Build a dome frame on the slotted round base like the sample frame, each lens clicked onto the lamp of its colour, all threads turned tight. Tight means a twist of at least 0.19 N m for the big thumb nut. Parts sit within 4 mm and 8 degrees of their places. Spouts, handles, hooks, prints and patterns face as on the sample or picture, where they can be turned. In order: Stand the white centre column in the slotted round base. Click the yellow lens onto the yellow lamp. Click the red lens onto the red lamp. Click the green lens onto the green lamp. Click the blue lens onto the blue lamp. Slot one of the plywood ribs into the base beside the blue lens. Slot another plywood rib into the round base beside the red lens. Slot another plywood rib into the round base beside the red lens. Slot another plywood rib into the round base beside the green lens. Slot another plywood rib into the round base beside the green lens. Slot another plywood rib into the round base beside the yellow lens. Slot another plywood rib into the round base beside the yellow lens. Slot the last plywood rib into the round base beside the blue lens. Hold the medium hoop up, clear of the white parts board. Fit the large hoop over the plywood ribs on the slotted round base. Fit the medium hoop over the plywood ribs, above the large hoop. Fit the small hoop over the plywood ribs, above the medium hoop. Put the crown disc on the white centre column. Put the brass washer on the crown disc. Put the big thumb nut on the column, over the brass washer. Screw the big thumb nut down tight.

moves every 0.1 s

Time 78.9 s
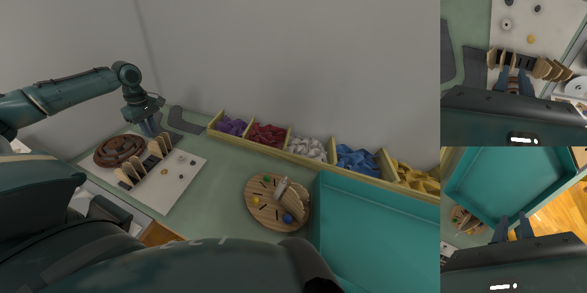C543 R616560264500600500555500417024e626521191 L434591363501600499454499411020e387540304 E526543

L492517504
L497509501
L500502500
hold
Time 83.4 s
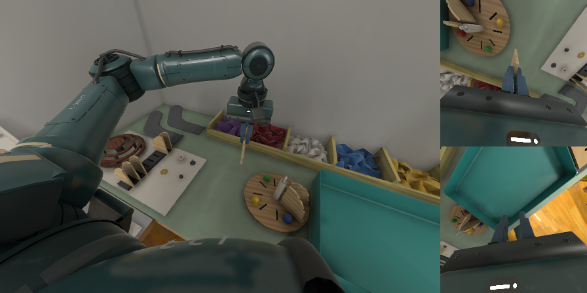C543 R616560264500600499555500417024e626521191 L523575333500600499406500534004e448529336 E526543

L563489479500536500500
L561490480500533500500
L557491482500529499500
L547498485501522499500e545497485
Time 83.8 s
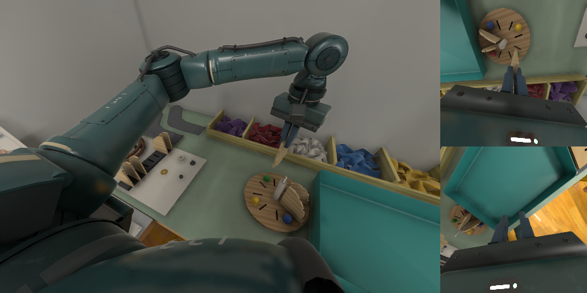C543 R616560264500600500555500417024e626521191 L548571324499600499433500575004e474527332 E526543

L537509489501515499500e533501487
L524524494500509499500
L513537497500505500500
L505549499
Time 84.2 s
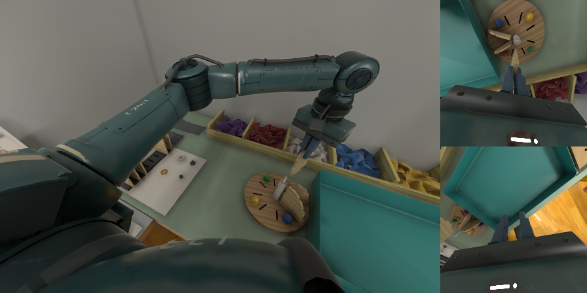C543 R616560264500600500555500417024e626521191 L560580320500600499447500585004e485531328 E526543

L501556499
L500548500e498523502
L500533500e498513501
L500516500
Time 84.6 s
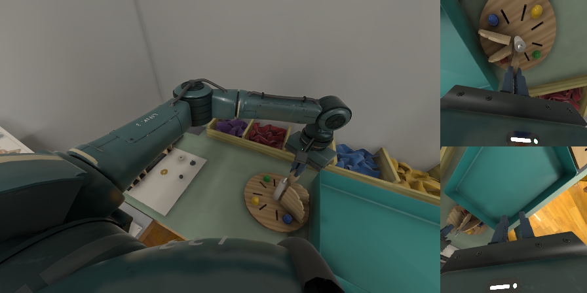C543 R616560264500600500555500417024e626521191 L560599320500600500447500585004e485540328 E526543

hold
L500499500
hold
hold
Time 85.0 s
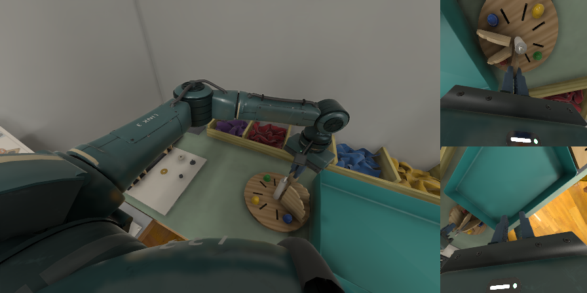C543 R616559264500600500555500417024e626521191 L560600320500600500447500585004e485541328 E526543

L499502501
L499503501
L499505500
L500506500
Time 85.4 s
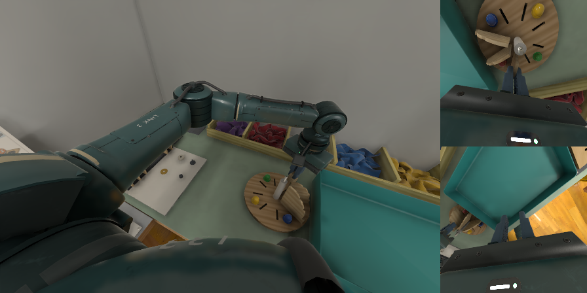C543 R616559264500600500555500417024e626521191 L560602320500600500447500585004e485541328 E526543

L500507500
L500508500
L500508500
L500506501
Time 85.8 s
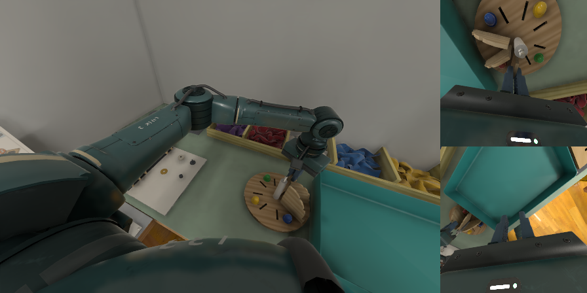C543 R616559264500600500555500417024e626521191 L560605320500600500447500585004e485543328 E526543

L500503500
hold
hold
L500501500500500500511
hold
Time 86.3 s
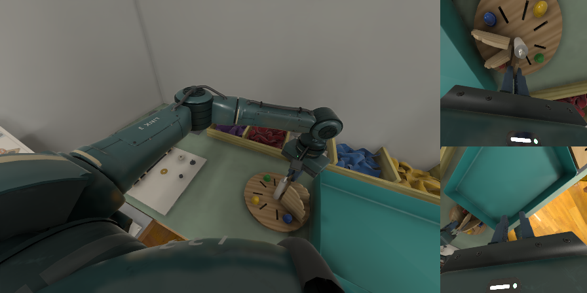C543 R616559264500600500555500417024e626521191 L560605320500600500447500585010e485543328 E526543

hold
hold
L500495500
L500487500
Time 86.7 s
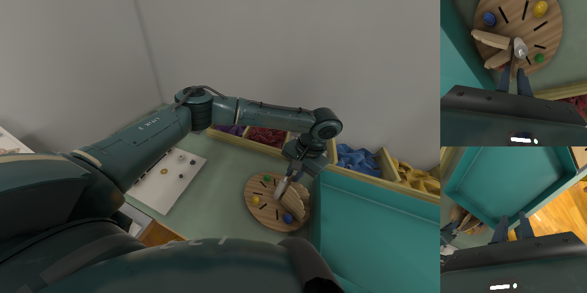C543 R616559264500600500555500417024e626521191 L560605320500600500447500585015e485543328 E526543

L499476501
L497466502500499500500
L490465504500496500500
L480473508500492500500
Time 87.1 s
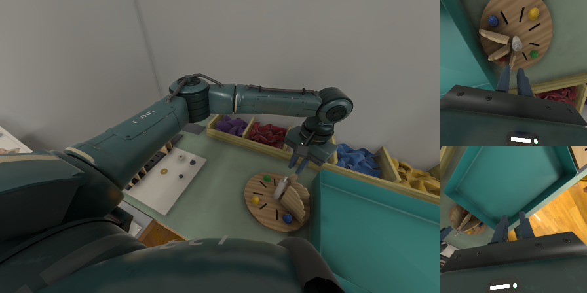C543 R616559264500600500555500417024e626521191 L558592321500600500445500583015e483537329 E526543

L468484515500487500500e468489512
L457494521499480500500e457494514
L448500525499474500505e448497513
L443503526500469500500
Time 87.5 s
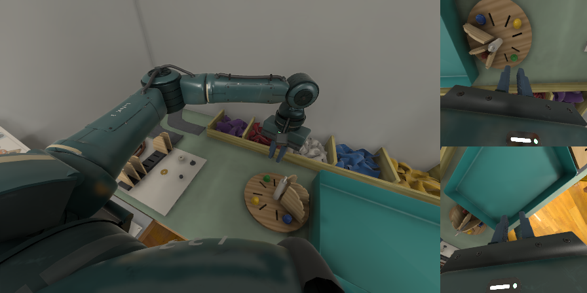C543 R616560264500600500555500417024e626521191 L541589329501600499424501565016e465535335 E526543

L441502527500465500500
L440501527500462500500
L440502527499461501500
L440502527499460501500e446501492
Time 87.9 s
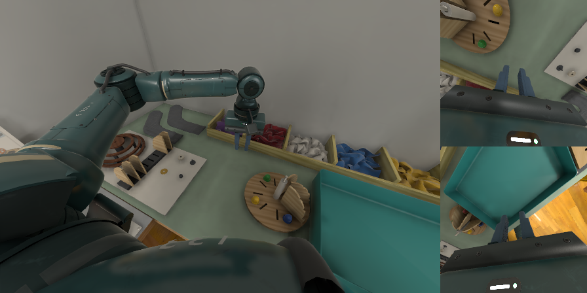C543 R616559264500600500555500417024e626521191 L516589341501600500401501515020e440536336 E526543

L440502528500459500500e448500488
L440502528500460500500e449499484
L440502527499461501500
L440501527499462501500
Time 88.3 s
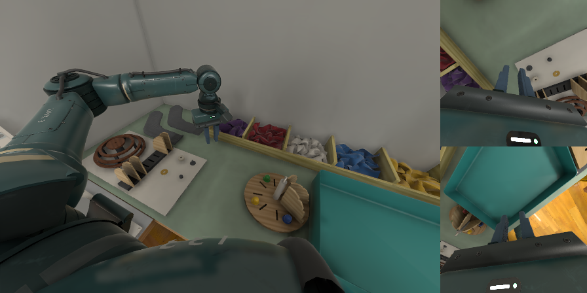C543 R616560264500600500555500417024e626521191 L490591353501600499410500457020e418537329 E526543

L440501527500464501500
L440501527500467500500
L441502527500471500500
L441502528500476501500e478498482
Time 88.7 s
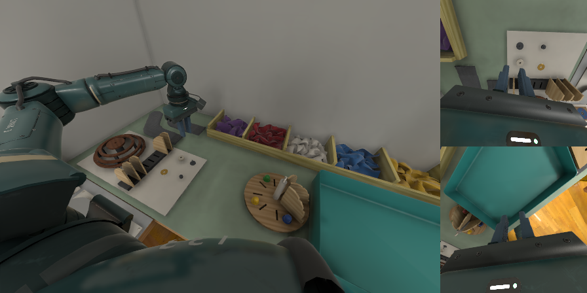C543 R616560264500600500555500417024e626521191 L464591365501600499441500419020e403539321 E526543

L444502526500483501500
L450502523
L460507518
L472511513
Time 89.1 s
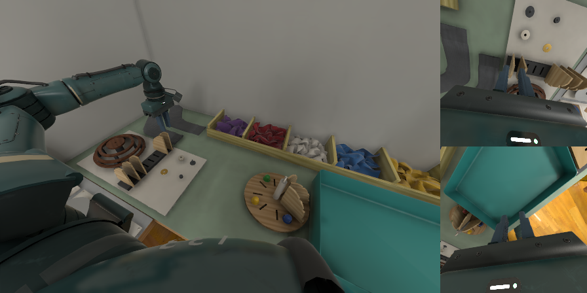C543 R616560264500600500555500417024e626521191 L443593376501600499454499411020e397538316 E526543

L483511508
hold
L499501501
L500500500
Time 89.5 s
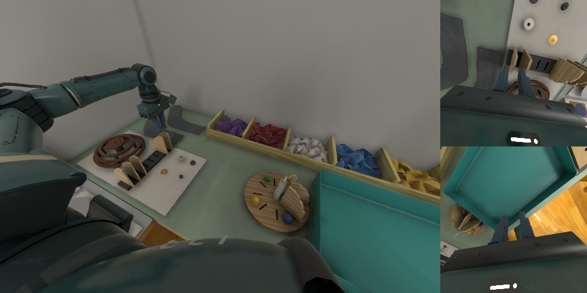C543 R616560264500600500555500417024e626521191 L439595378500600499454499411020e396539315 E526543

hold
hold
L500507500
L500514500
L500518500
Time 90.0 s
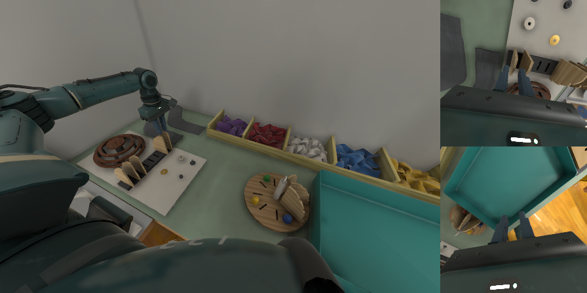C543 R616560264500600500555500417024e626521191 L439599378500600499454499411020e396540315 E526543

L500517500
L500513500
L500508500
L500504500
